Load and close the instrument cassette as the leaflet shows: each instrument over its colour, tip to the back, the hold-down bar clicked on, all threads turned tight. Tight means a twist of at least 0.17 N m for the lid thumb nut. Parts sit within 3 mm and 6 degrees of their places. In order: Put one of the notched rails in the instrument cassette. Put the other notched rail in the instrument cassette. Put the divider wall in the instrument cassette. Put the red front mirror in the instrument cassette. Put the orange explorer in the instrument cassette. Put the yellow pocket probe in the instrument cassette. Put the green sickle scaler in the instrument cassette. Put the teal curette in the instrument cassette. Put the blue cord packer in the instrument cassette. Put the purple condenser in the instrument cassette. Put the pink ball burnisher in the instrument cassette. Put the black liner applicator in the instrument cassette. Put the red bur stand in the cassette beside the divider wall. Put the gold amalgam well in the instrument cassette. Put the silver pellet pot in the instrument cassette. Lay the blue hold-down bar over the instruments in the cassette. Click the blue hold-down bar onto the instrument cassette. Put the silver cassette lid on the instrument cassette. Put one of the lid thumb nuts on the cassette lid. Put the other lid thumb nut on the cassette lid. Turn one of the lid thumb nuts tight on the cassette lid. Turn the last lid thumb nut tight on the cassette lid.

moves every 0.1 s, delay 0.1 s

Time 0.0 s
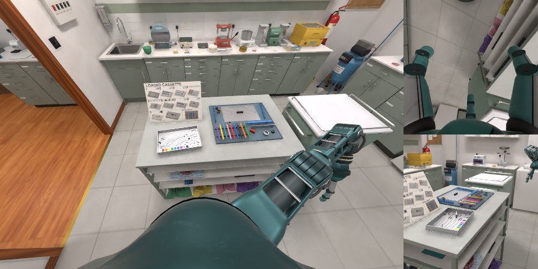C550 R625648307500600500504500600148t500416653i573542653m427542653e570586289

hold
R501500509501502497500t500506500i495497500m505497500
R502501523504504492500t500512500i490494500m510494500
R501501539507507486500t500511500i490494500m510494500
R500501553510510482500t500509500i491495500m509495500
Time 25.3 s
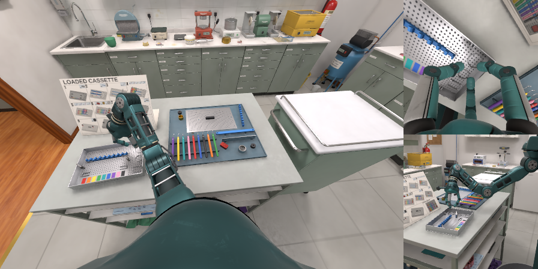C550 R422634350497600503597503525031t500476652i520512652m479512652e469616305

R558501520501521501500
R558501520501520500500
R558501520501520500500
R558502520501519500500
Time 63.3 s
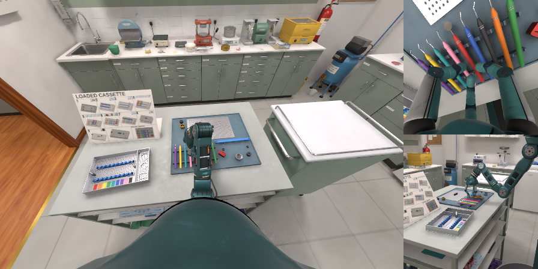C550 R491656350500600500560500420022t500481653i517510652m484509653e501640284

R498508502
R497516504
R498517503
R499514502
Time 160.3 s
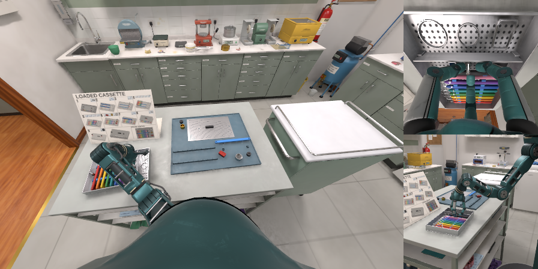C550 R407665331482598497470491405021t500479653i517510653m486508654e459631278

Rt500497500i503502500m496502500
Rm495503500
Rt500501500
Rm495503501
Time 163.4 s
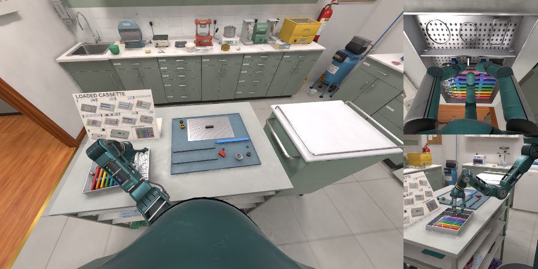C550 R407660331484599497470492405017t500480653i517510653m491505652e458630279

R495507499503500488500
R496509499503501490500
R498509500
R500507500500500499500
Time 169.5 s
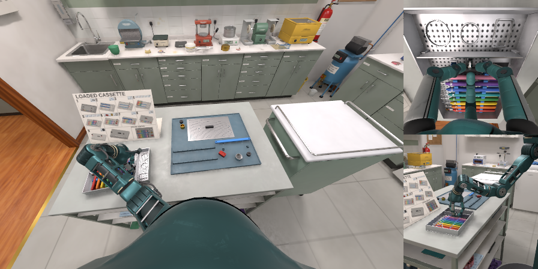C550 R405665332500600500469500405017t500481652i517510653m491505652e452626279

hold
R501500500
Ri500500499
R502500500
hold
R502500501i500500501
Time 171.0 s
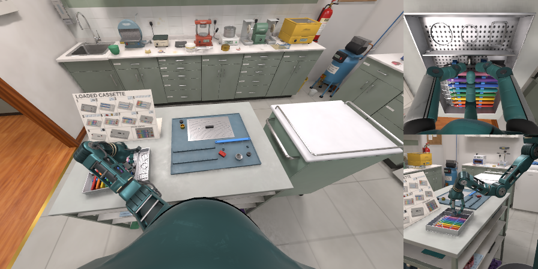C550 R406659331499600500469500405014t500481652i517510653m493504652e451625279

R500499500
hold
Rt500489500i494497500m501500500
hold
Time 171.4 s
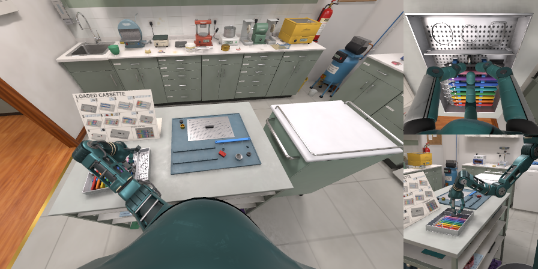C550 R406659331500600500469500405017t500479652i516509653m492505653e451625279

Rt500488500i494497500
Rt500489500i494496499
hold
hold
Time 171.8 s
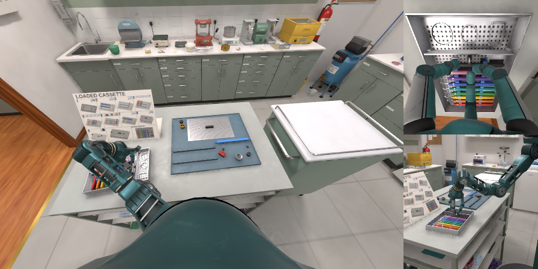C550 R406659331500600500469500405020t500465652i510506653m493504652e451625279

Rt500498500
hold
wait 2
R500494500
R502489501
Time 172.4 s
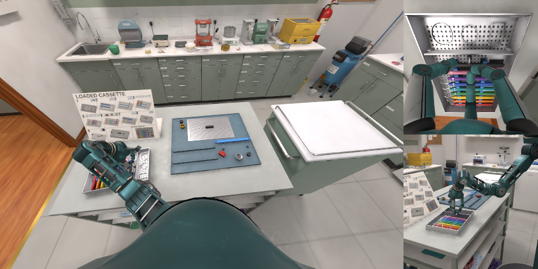C550 R406659331500600500469500405021t500461652i508505652m493504653e451625279

R511491508500501500500
R523496517499502500500
R538499527498504500500
R549501533498505500500
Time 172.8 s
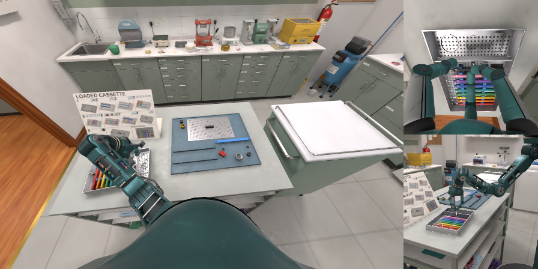C550 R416655338500600499465499406021t500461652i508505652m493504653e456625284

R556503533498506500500
R559503531499506501500
R560502526500505501500
R561502522500505500500
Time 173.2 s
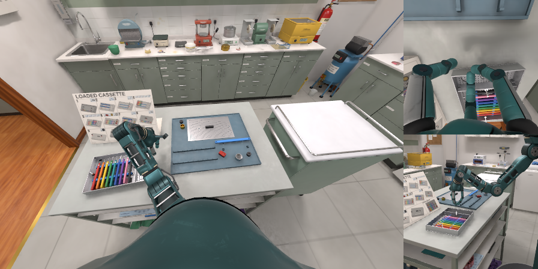C551 R438657350498600497458496409021t500461652i508505652m493504653e465628289

R562501519499506500500
R563501515499506500500
R564501511500505500500
R565501508501505499500
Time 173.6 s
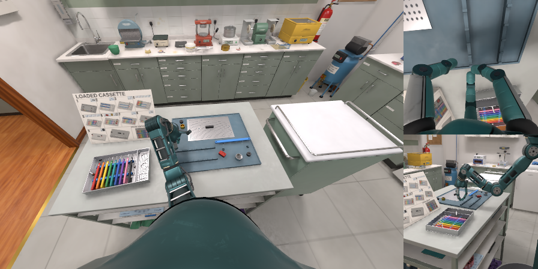C550 R465657357497600496451495413021t500461652i508505652m493504653e479632292

R565500503501506499500
R565500499501506499500
R565500495501505499500
R564499491501505499500
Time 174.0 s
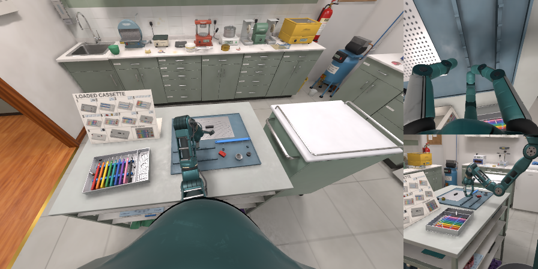C550 R494657358497600498444496417021t500461652i508505652m493504653e492635291

R563499486501506498500
R560499484501506498500
R550499484501504498500
R536499487501503498500
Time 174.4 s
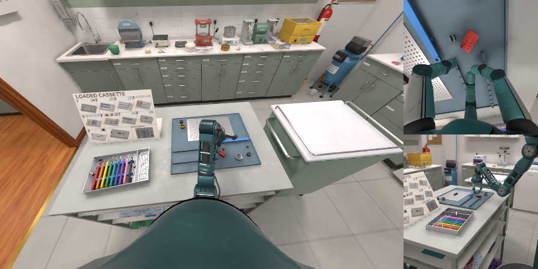C550 R521657352499600499437499422021t500461652i508505652m493504653e504638287

R519500493
R506500498
hold
hold
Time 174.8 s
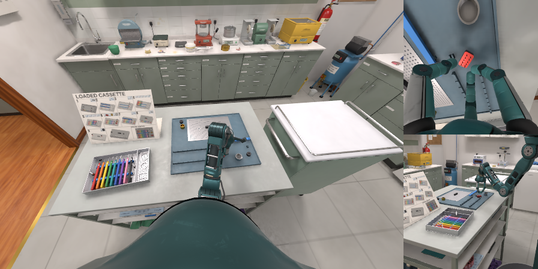C550 R528657349500600500436500423021t500461652i508505652m493504653e508639284

R499509499
R499517498
R499518498
R500514499
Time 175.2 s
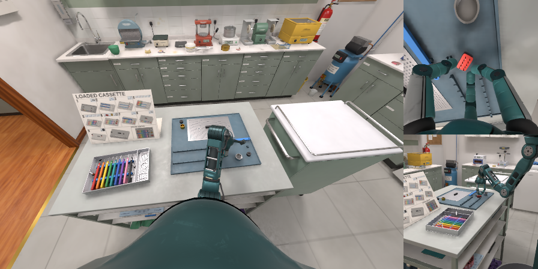C550 R528662349500600500436500423021t500461652i508505652m493504653e507641281

R501512500
R501509502
R501505502
hold
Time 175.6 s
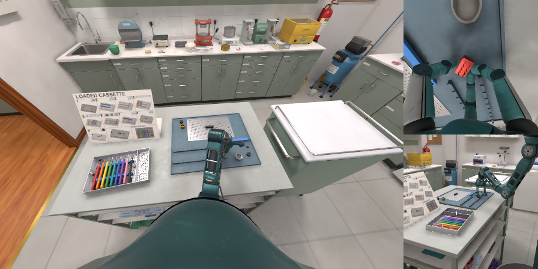C550 R528666349500600500436500423021t500461652i508505652m493504653e507642280

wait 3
Rt500501501
hold
hold
Rt500502501
hold
Rt500502501
Rt500503501
Rt500503500
Rt500504500
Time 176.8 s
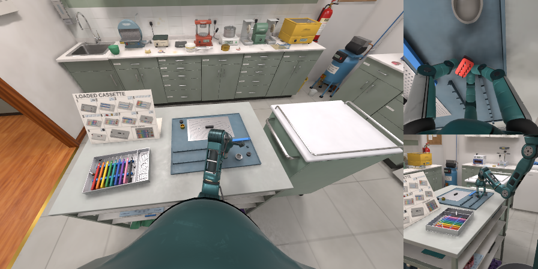C550 R528666349500600500436500423019t500465655i508505652m493504653e507642280

Rt500505499
hold
Ri498499500
R500498500
R500486500m501499500
R499473500i498499499m502499499
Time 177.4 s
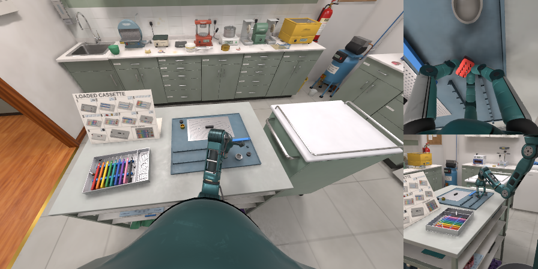C550 R528665349500600500436500423017t500467654i508505653m492504653e507642280

R492471498500498500500i497498498
R482477494499496500500m503498498
R464487489498491501500
R447495484497487501500
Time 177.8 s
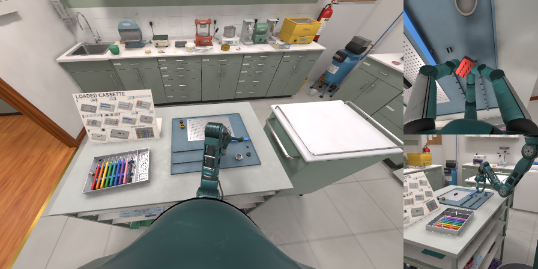C550 R522654348500600500439500421017t500467654i508504653m493504652e506640284

R440500482497485501500
R440500482497485501500
R440500482497485501500
R440500482497485501500
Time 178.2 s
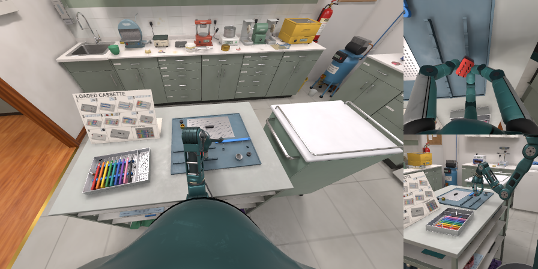C550 R494654339500600495461496408017t500467654i507504653m493504652e495642279

R440500482497485501500
R440500482497485502500
R440500482497485502500
R440500482497485501500
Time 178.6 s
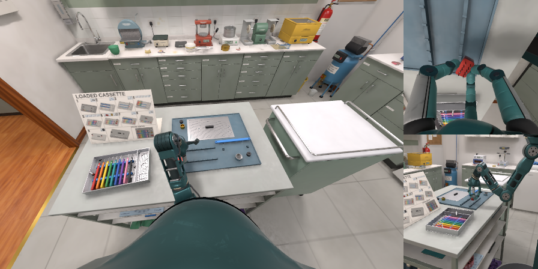C550 R467654331501600491483491402017t500467654i507504653m493504652e485642277

R440500482497485501500
R439500482497485502500
R439500482497485502500
R442500483497486501500
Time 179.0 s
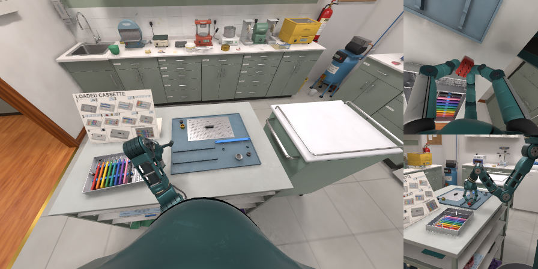C550 R444654324502599488503488401017t500467654i507504653m493504652e476640276

R452499486498488501500
R464499489498491502500
R481500494499495502500
hold
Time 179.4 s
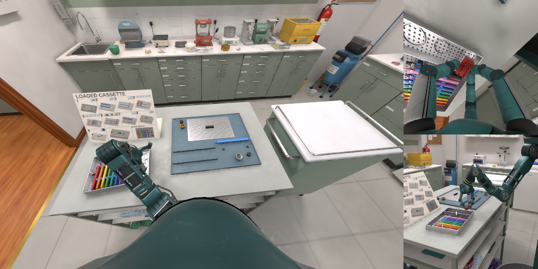C550 R425654318504599485520485403017t500467654i507504653m493504652e465635276

hold
hold
hold
hold
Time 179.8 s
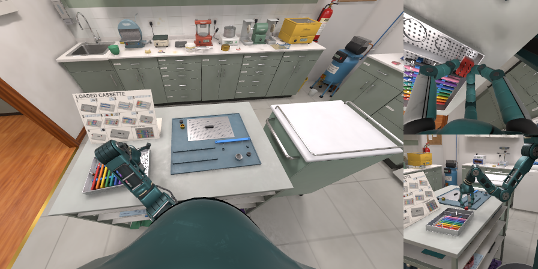C550 R425654318503599485520485403017t500467654i507504653m493504652e465635276

R500505500
R500511500499499500500
R501514500
R501513501
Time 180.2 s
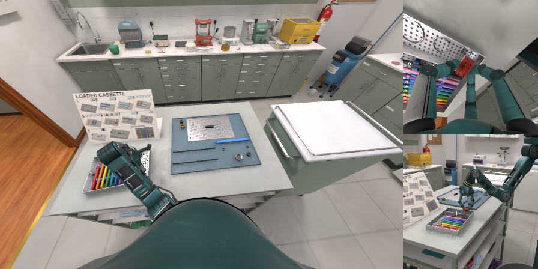C550 R425658318503599484521484404017t500467654i507504653m493504652e467637275

R500513500
R500512500
R500510500
R500508500
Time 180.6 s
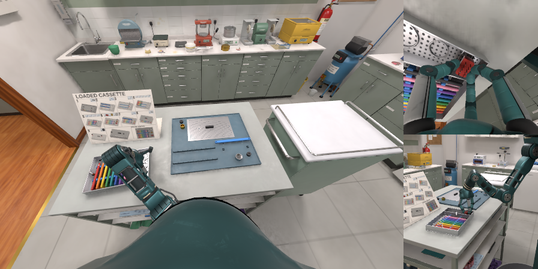C550 R425663318503599484521484404017t500467654i507504653m493504652e468638274

R500507500
R500505500
R500503500
R500502500
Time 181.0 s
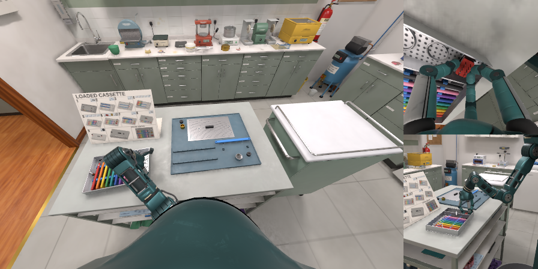C550 R425665318503599484521484404017t500467654i507504653m493504652e469639273

hold
hold
hold
Rt500498499i500500499m499500500
Ri499500499
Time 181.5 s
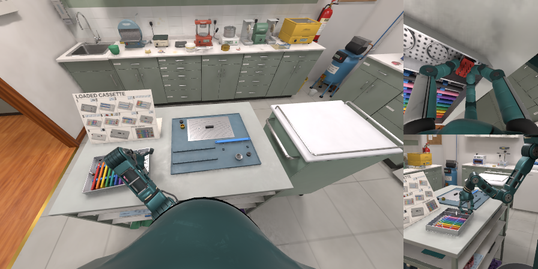C550 R425666318503599484521484404017t500467654i507504653m493504652e470639272

Rt500498499
Rt500497500
R500500500t500495500i499500500m501500500
Rt500496500
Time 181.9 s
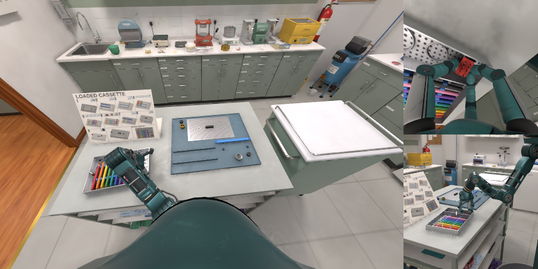C550 R425666318503599484521484404020t500463654i508504652m492505653e470639272

Rt500499499
Rt500502499
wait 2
R500499499
R500497499
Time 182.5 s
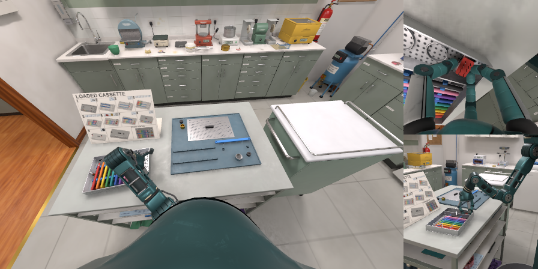C550 R425666318503599484521484404020t500463653i508504653m492505653e470639272

R500492499
R501488499
R501482500
R500479500
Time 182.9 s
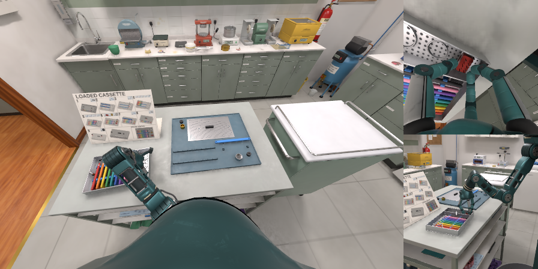C550 R425663318503599484521484404020t500463653i508504653m492505653e469638273

R500486500
R500495500
hold
hold
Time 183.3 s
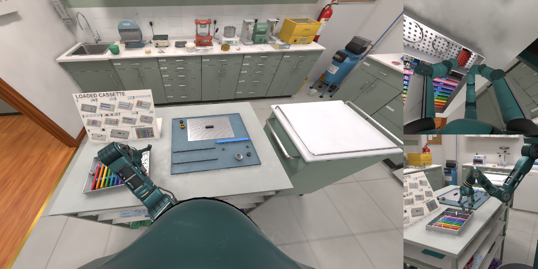C550 R425657318503599484521484404020t500463653i508504653m492505653e467636275

Rt500496500
hold
Rt500496500
Rt500496500
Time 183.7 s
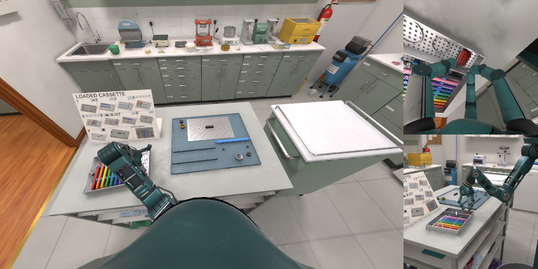C550 R425657318503599484521484404022t500459653i508504653m492505653e467636275

hold
hold
hold
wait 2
R507494513501501500500
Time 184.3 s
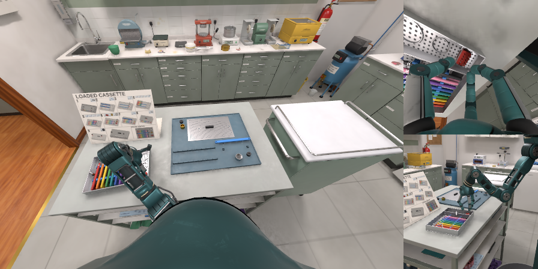C550 R425657318503599484521484404025t500456653i508504653m492505653e467636275

R514489528502503500500
R521492541502505500500
R526499549502506500500
R528501553503507500500
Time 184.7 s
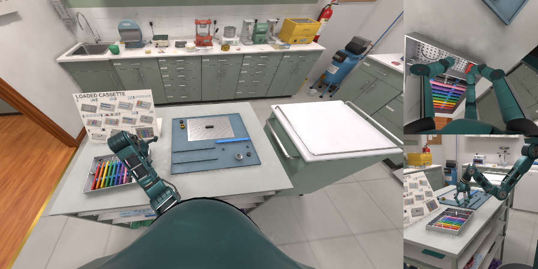C550 R433654334502599487514486402025t500456653i508504653m492505653e469633284

R528501553504507500500
R527502552504506500500
R527502553504507500500
R528501553504507500500
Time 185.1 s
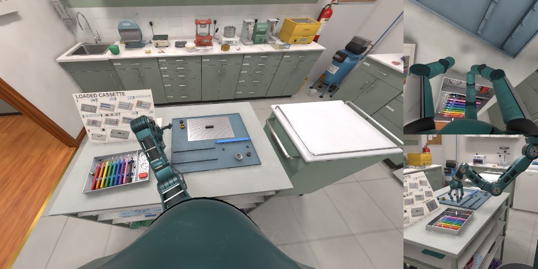C550 R444655355501600490506490401025t500456653i508504653m492505653e472630292

R528501553504507500500
R527502553504507500500
R527502553504506500500
R527501554504506500500
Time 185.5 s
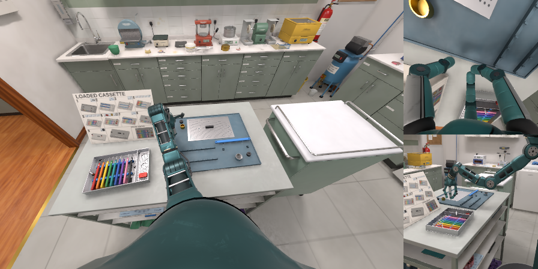C550 R458655381501600495494495400025t500456653i508504653m492505653e478618307

R526501552504507500500
R522501543504506500500
R515501532504504500500
R507500517
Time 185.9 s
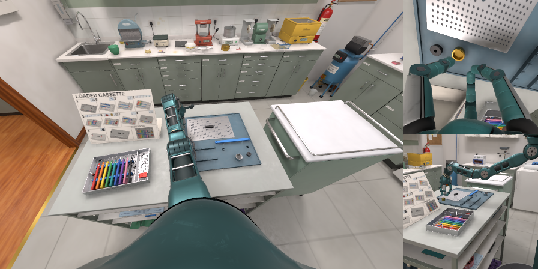C551 R468656399500600499486499401025t500456653i508504653m492505653e482602319

R502499506
hold
hold
hold
